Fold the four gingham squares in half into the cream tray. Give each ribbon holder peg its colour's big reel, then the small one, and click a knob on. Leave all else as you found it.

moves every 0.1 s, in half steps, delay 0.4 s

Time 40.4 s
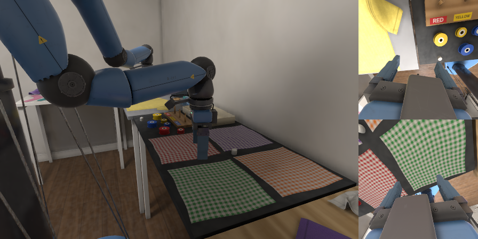C519 R513571389500600500504500400094e448512343 L452559556500600500504500400094e430504479

hold
B500503505
B502512519
B503524537
B503533552
B503538559
B504539561
B503536556
B502528544
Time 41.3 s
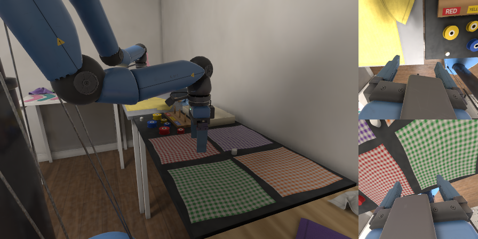C519 R513571403500600501512501401094e450512351 L439557565500600501512501401094e424504486

B502516528
B501505511
hold
hold
L501498498
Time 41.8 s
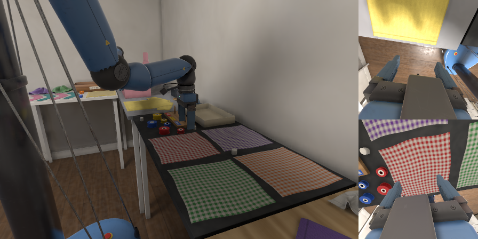C519 R504572448500600499532499405094e454512383 L399560591500600499532499405094e400504509

hold
hold
hold
hold
hold
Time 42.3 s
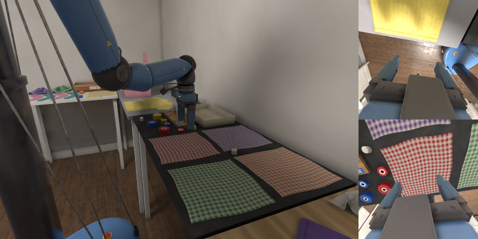C519 R505572447500600500533500406094e454512385 L398558589500600500532500405094e398504510

hold
hold
R498500499 B501501500
R497500497 B501502500
R497500495 B502503500
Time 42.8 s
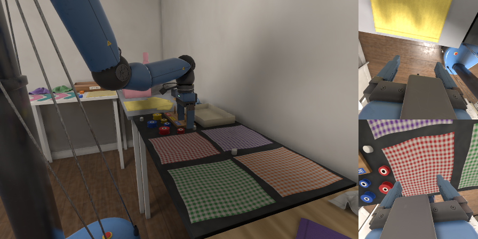C519 R504572448500600500533500406094e454512385 L397559590500600500532500405094e398504511

R496500489 B504504500
R494500485 B505505500
R494500485 B506506500
R493500484 B506506500
R490500481 B507507500
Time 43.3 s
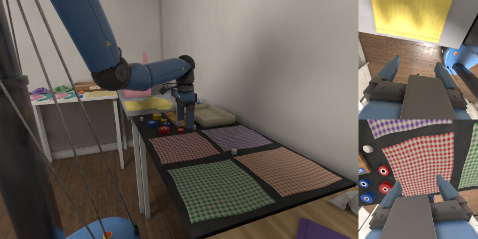C519 R504571448500600500533500406094e454512386 L398559592500600500532500405094e398504511

R489500478 B508508501
R491500477 B509509501
R491500477 B509510500
R490500474 B509510500
R487500471 B510511500
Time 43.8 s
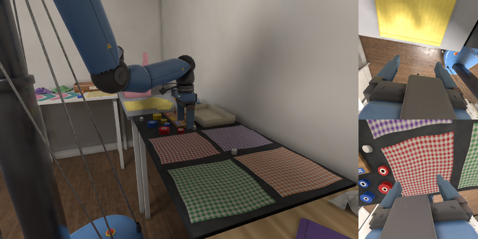C519 R504572448500600500533500406094e453514386 L400559596500600500532500405094e401504515

R487498471 B511511500
R487500471 B511511500
R487502471 B511511500
R487500469 B511512500
R487500469 B511512500
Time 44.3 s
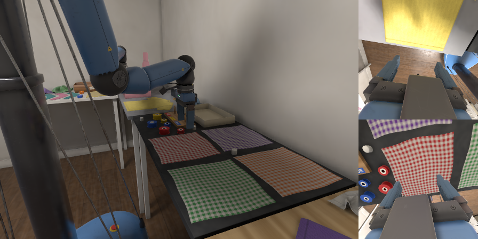C519 R504571448500600500533500406094e452516387 L403559603500600500533500405094e403504522

R486500470 B511512500
R486500470 B511511500
R487500471 B511511500
R487500471 B511511500
R487500471 B510511500
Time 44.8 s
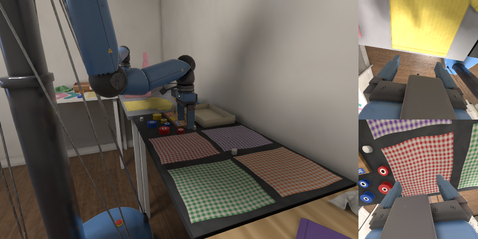C519 R504572447500600500533500406094e451517388 L407559611500600500533500405094e407504531

R489498476 B509510501
R489500476 B509509501
R489500478 B508508500
R491500480 B508508500
R492498481 B507507500
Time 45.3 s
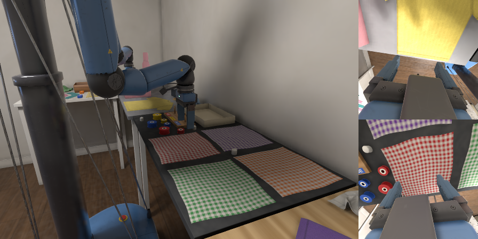C519 R504572447500600500533500406094e449518390 L410559619500600500533500405094e411504539

R494500482 B506506500
R496500486 B505505500
R493500489 B504505500
R495500491 B503504500
R497500495
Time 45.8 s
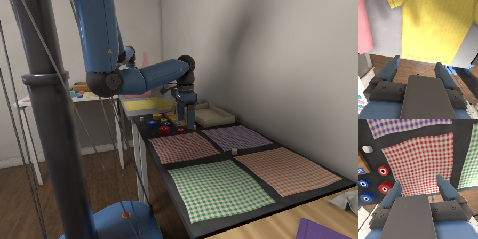C519 R504571447500600500533500406094e447518392 L413559625500600500533500406094e413504544

R498498496 B501501500
hold
hold
hold
hold
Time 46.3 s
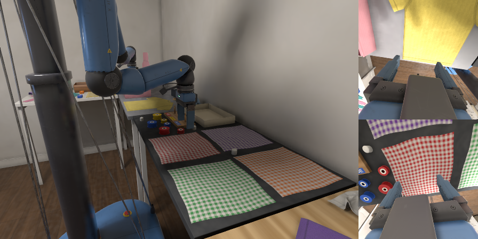C519 R504572448500600500533500406094e447518393 L414559627500600500533500406094e415504547

R500498497500496500500 L508500484500504500500
R501498493500490500495 L519498464500510500495
R502496488500484500500 L528498443500516500500
R503496487500478500491 L537498430500520500491
R503496484500476500500 L543498419500524500500
R503494484500476500490 L547498414500524500497
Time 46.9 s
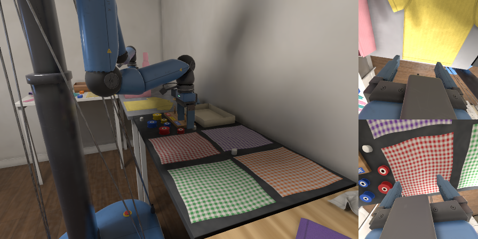C519 R504571447500600500534500406094e446518392 L414559626500600500532500405094e415505546

R503494484500474500500 L545498413498524499500
R503494484500474500496 L545500413498526499496
R503494484500476500500 L545500413500526500500
R503494484500476500496 L547498412500524500496
R504494485500474500500 L547498412498524499500
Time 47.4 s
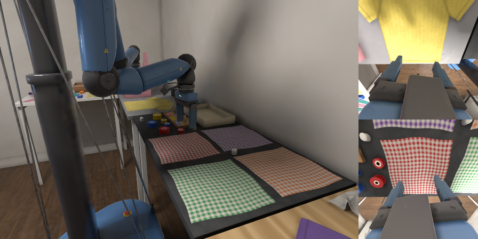C519 R505570444500600500552500415082e445517391 L425558606500600501512501401082e418513527

R504494485500474500497 L545498413497524500497
R503494484500474500500 L547498414497526500500
R501494486498474499496 L547500414498526499496
R503494484498476499500 L545500413500524500500
R503494484500476500496 L545498413500524500496
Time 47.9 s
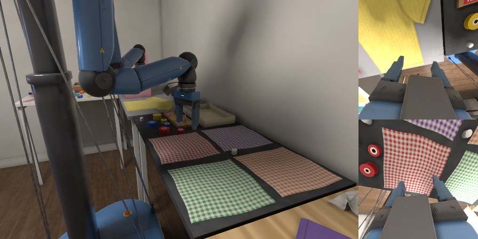C519 R506569439500600500572500431074e443517391 L438558581500600501488501401074e417517506

R503494484500474500500 L547498414498524499500
R503494484500474500497 L547500414498524499497
R503494487500476500500 L545500420498524499500
R502496488500480500500 L541498428498522499500
R502496488500484500500 L533500441498516499500
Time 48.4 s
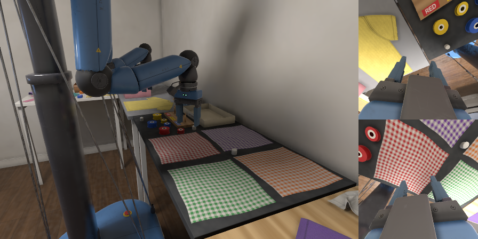C519 R507567435500600500587500450063e441517390 L451557557499600501464500407063e410517490

R502496491500488500500 L524500458498512499500
R500498497500494500500 L512500479
R500500500500498500500 L505500494
R500500500
hold
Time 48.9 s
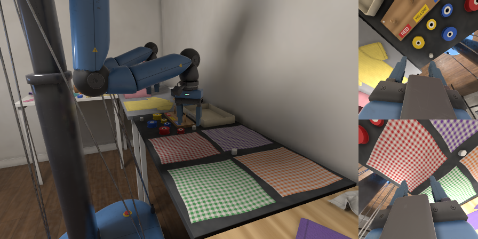C519 R507566431500600500595500470060e439517390 L462557536499600500446500416060e401516487

R500500500500500500497 L501500498500502500497
R500498497500496500500 L507500485500506500500
R499498494500492500500 L513502469500508500500
R501496493500488500500 L521502450500512500500
R502494491500484500500 L528502438498516499500
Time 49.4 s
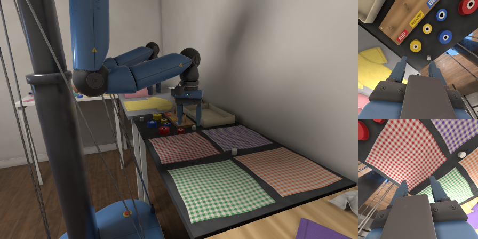C519 R507565431500600500596500473060e439517390 L463557533500600500443500418060e400516488

R502494488500480500500 L533504429498520499500
R502494488500480500493 L535504423498522499493
R502494488498480499500 L535504420498520499500
R502494488498480499500 L535504420500520500500
R502494488500480500500 L536504421500522500500
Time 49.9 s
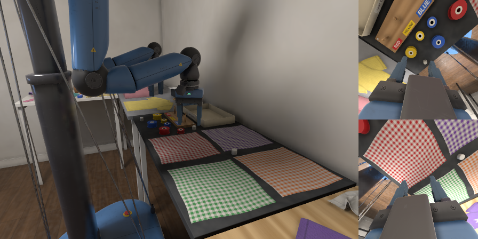C519 R508565429500600500598500482056e439517390 L468557523500600500436500424057e397515490

R503494487500480500496 L536504421498522499495
R503494487500480500500 L538504420497522500500
R502494488500478500497 L538504420497520500500
R502494488500478500500 L536502421498520499500
R502494488500480500500 L536502421498522499496
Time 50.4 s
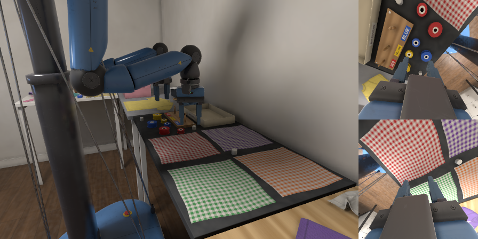C519 R508563426500600500600500502049e438516390 L478559501500600501421500438050e399516498

R500494490500482500500 L534504424498520499500
R500494490500484500497 L530504432500518500500
R502496491500486500500 L524502445499514502500
R502496494500490500500 L519500461497510500500
L508500481498506499500
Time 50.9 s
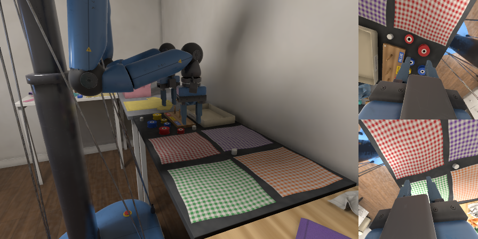C519 R509562423500600500598500522042e437516391 L487560479500600501410500456041e412518500

L502498494
hold
hold
R500502500 L500502500
R500510500e500508500 L500510500e500508500
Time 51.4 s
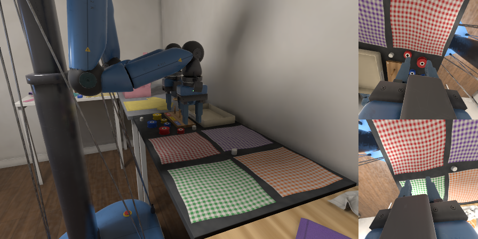C519 R509560421500600500594500533039e436516391 L493561465500600500406500467041e421518496

R500522500e500524500 L500524500e500524500
R500536500e500538500 L499538502e500538500
R500548500e498542499 L499548502e500542500
R500550500e498540499 L500548500e500542500
R500544500e498540499 L500542500e500540500
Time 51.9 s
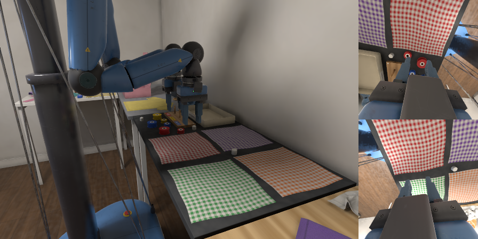C519 R509561421500600500595500533039e436517391 L493561465500600500406500467041e421518496

R498540499e500540500 L500540500e500540500
R498538499e500540500 L500538500e500540500
R500538500e500540500 L500538500e500540500
R500532500e502540501 L500532500e503540500
R500518500e503534500 L500520500e504532498
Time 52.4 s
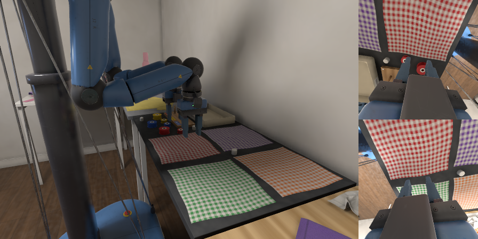C519 R509574421500600500595500533039e436528391 L493574465500600500406500467041e421529497

hold
hold
hold
hold
L500500500
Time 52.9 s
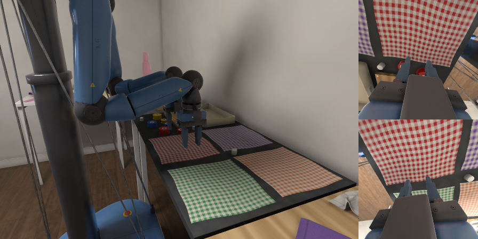C519 R509583421500600500595500533039e436539391 L493583465500600500406500467041e421540496

R500506500 L500506500
R500516500500498500500 L500516500
R498526499 L497526500
R498534499 L497532500
R500536497 L499532502
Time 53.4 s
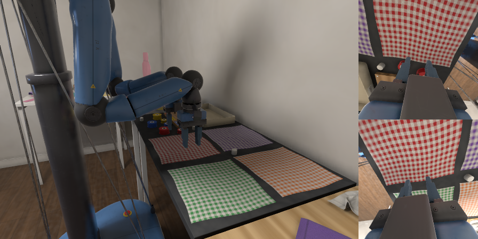C519 R509583421500600500595500533039e436539391 L493583465500600500406500467041e421540496

R500530497 L499530502
R500522500 L500524500
R500516500 L500516500
R500512500 L500510500
R500508500 L500508500
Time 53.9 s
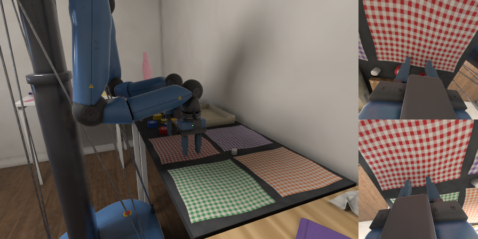C519 R509591420500600500594500533039e435539391 L493591466500600500406500467041e420540497

L500506500500500500497
R500508500499500502500
hold
hold
hold
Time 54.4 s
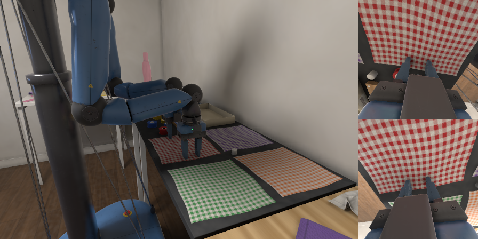C519 R509594420500600500594500533039e435538390 L493594466500600500406500467041e420540497

hold
R500508500500500500495 L500506500500500500496
hold
hold
hold
hold
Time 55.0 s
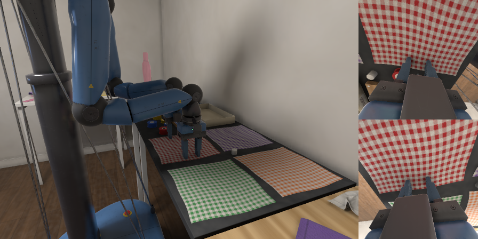C519 R509594420500600499594500533039e435539391 L493594466500600500406500467038e420540497

hold
R500508500502500501494 L502506501500500500495
hold
L502506501500500500494
hold
hold
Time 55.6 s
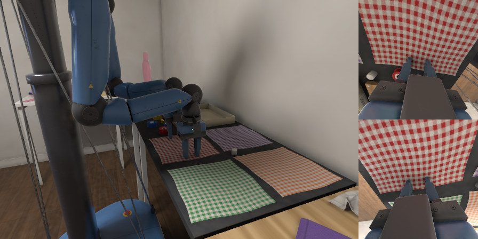C519 R509594420500600499594500533035e435539390 L493594465500600500406500467035e420540497

hold
R502508501500500500494 L502506501500500500495
hold
hold
hold
R501506498500500500495 L502506501500500500494
